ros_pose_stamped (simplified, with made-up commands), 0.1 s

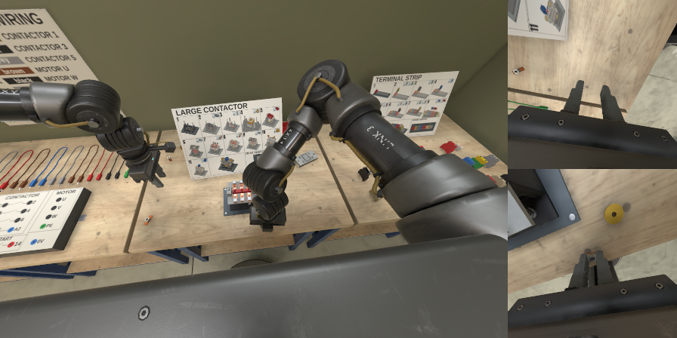R 302 -74 25, 0 0 -100, -15 -99 0, 14. L 461 272 153, 0 0 -100, -100 0 0, 30. Base. Head -7 55. Camera 122 -9 647, 57 -7 -82, -12 -99 0
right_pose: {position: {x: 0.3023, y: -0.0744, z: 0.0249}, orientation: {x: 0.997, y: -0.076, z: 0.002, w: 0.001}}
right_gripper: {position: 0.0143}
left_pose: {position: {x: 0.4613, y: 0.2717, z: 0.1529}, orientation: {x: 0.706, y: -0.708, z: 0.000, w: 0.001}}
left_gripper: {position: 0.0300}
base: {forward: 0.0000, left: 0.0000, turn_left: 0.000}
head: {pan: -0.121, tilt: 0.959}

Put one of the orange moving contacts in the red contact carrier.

right_pose: {position: {x: 0.3184, y: -0.0672, z: 0.0568}, orientation: {x: 0.985, y: -0.171, z: 0.001, w: 0.002}}
right_gripper: {position: 0.0100}
left_pose: {position: {x: 0.4612, y: 0.2718, z: 0.1530}, orientation: {x: 0.706, y: -0.708, z: 0.000, w: 0.001}}
head: {pan: -0.120, tilt: 0.958}
